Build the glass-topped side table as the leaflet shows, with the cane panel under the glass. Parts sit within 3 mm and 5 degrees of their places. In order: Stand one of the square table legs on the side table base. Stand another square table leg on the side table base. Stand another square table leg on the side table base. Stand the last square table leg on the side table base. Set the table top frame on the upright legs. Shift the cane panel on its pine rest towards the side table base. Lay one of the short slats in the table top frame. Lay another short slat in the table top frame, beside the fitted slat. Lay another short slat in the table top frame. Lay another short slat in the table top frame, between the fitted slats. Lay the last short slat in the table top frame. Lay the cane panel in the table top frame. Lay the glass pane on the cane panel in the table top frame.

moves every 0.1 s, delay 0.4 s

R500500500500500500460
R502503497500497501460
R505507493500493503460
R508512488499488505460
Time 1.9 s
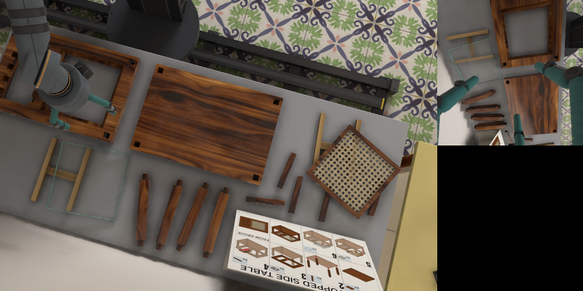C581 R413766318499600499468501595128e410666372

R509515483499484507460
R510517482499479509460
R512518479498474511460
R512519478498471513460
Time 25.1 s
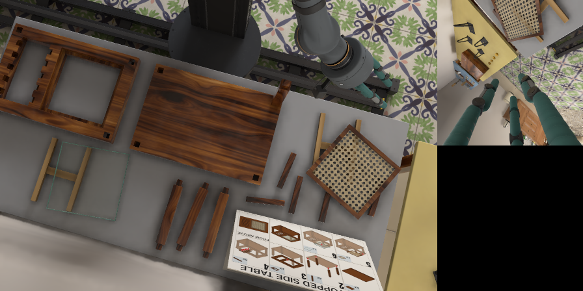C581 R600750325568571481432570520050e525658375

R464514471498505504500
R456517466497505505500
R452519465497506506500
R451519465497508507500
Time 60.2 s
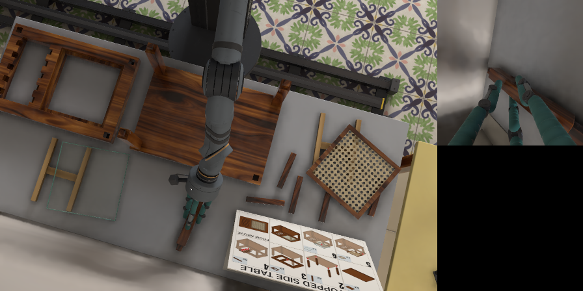C581 R479830243474571435434536566035e502730325

R501500500
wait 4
Re497495494
Re495493491
Re495494492
Re495496492
hold
R500499500e496495494
R500491500
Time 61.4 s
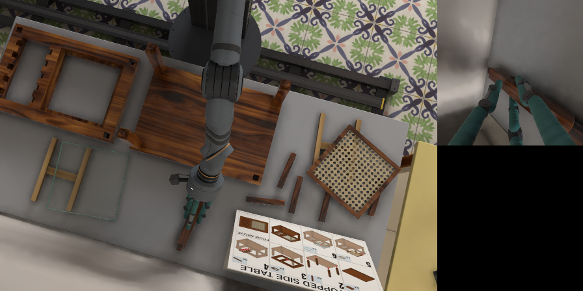C581 R479830243474571435434536566035e502728323

R499480500
R501472500499501499500
R504470501499503497500
R508476502498507494500
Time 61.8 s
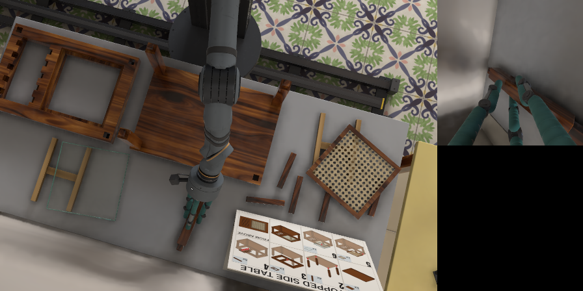C581 R480830243473571435434535566035e500726321

R512483503496511489500
R517488505494516485500
R521491507493519482500
R524493508492521480500
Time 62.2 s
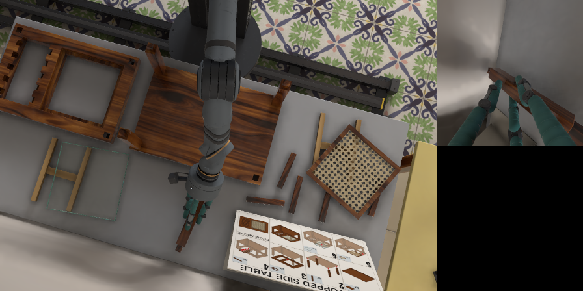C581 R480820243474571435436538567035e500716321

R525494510492524477500
R525494511491525476500
R525494511491524476500
R524494512492524476500
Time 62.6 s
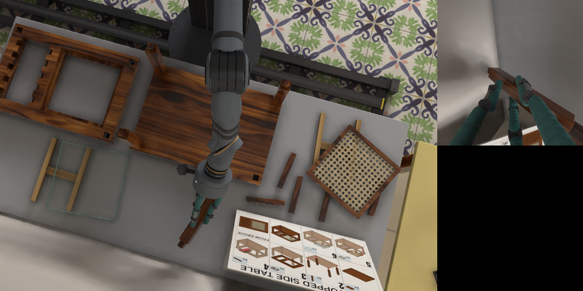C581 R487814245475571435462555575035e505710323

R524494513492525476500
R523493514492525477500
R523492514492524477500
R522492515492525476500
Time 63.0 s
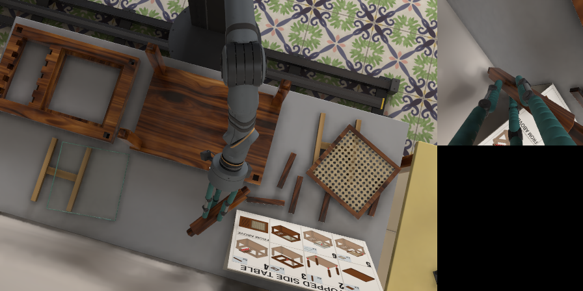C581 R497812249476571434505568573035e513706326

R522492516492525476500
R521491516492525476500
R520490517491525476500
R519489518492525476500
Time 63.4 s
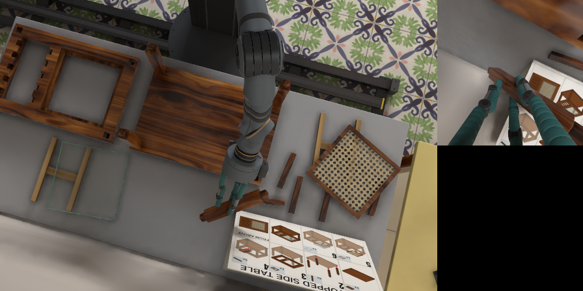C581 R507809255477572434553566553035e521702331

R519489518492525476500e515488512
R518488518492525476500
R516489519492524476500
R515490519493523477500
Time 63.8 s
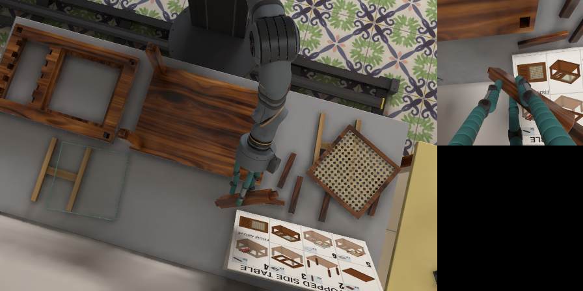C581 R517804263479572434591540514035e529698337

R514491518493523478500
R512494516494520481500
R510497514495517484500
R507503511496513487500
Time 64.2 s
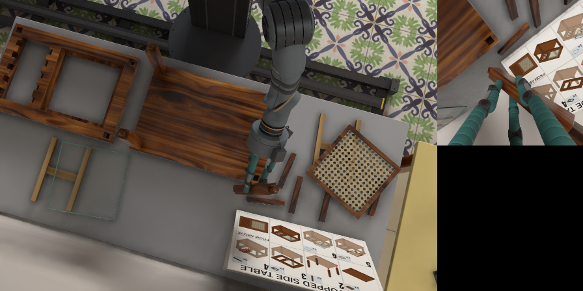C581 R525799271480571433597504476035e535692343

R505508508497510490500
R503507504498505495500
R501502501
R500500501500500500500
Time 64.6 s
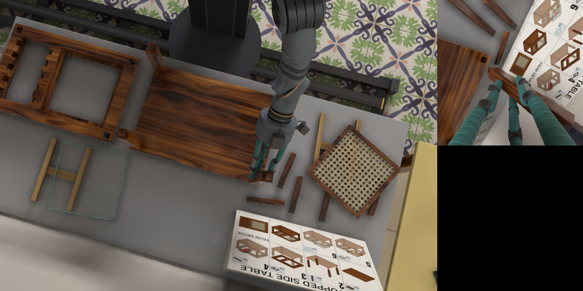C581 R530797278481571432584477451035e539689349

hold
R500500500
R499504499
R498509500499501500500
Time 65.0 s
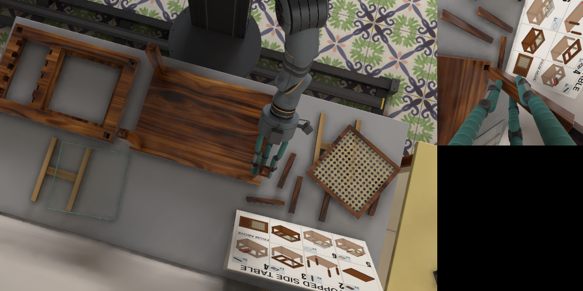C581 R532799281481571432574465443035e541691350

R498511500
R500510500
R500509500
R500508500
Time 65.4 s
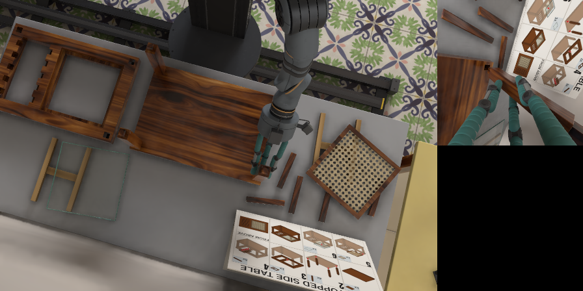C581 R532800281481571432574465443035e541691350

R500508500
R500509501
R500511501
R500511500
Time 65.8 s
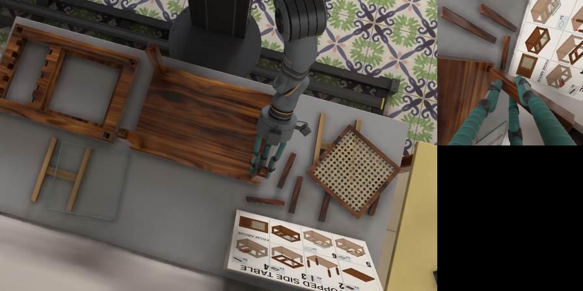C581 R531804281481570432574464442035e541696348

R500507500
hold
hold
R500503501501500500521
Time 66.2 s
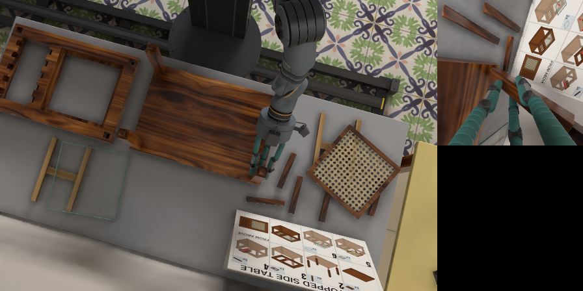C581 R531809281480570431574464443035e541700346

hold
hold
hold
hold
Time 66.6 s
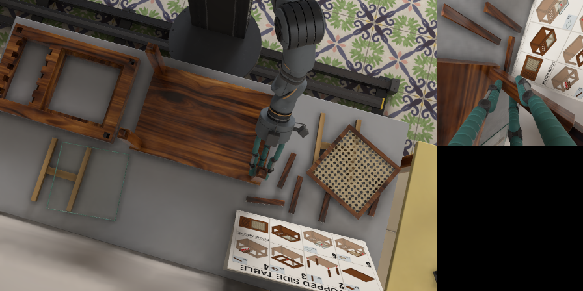C581 R531810280481570431574464443035e542701346

hold
R501497503
R503489510
R505482517
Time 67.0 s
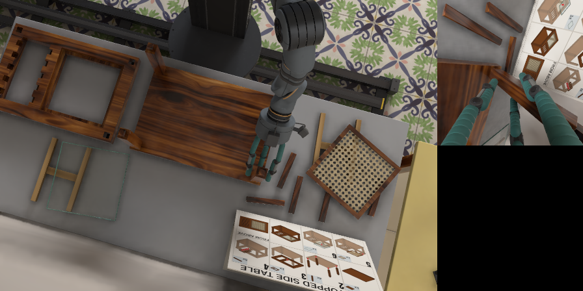C581 R531810281481570432574464443056e542701346

R506479520
R507477518
R510472516
R512465516
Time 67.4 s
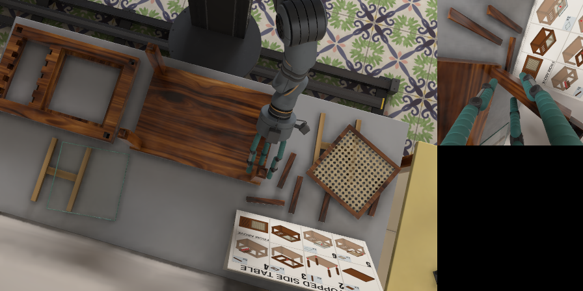C581 R532807284481570432574464443056e542699347

R517455518
R519447519500501501532
R517444519
R508447516500500500500
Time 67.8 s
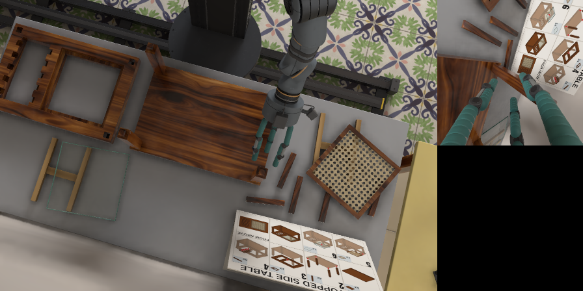C581 R535798291481570431574464443056e544689355

R490456509
R471467502
R453481494
R442492489
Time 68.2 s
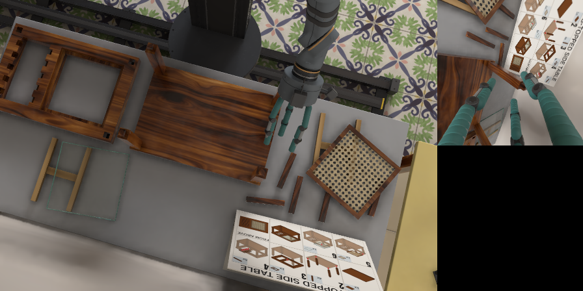C581 R543773300480570431574465443068e546671373

R437498487501501500500
R438499488
R438500488502502499500
R439501488503502499500
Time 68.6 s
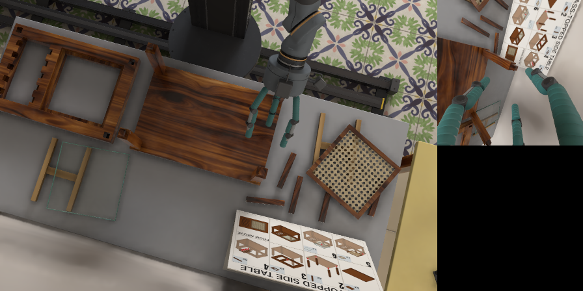C581 R528761300480570431574464443088e535660383

R439501488504503498500
R439501488504503497500
R439500488504503497500
R439500489505503498500
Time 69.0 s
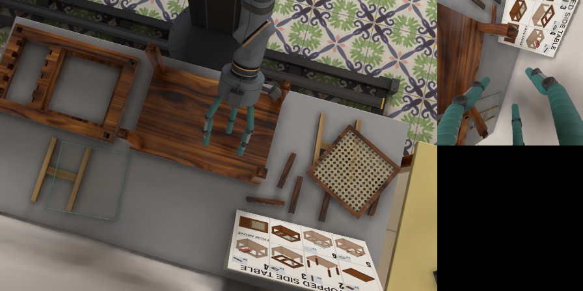C581 R501761294480572434572465440088e520658377

R439500489505504497500
R439500490505504497500
R438500494505504497500
R440500501505504496500
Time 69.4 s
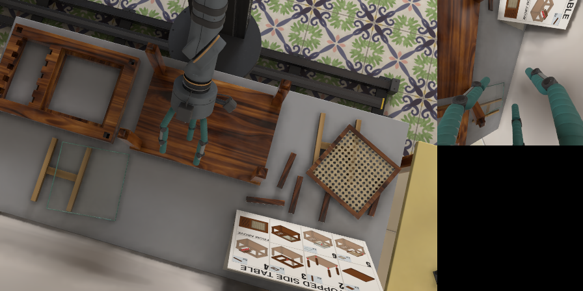C581 R478761290480577439568466435088e502658370

R442500513505504496500
R445500524505504496500
R450500533505504496500
R453500539506505496500
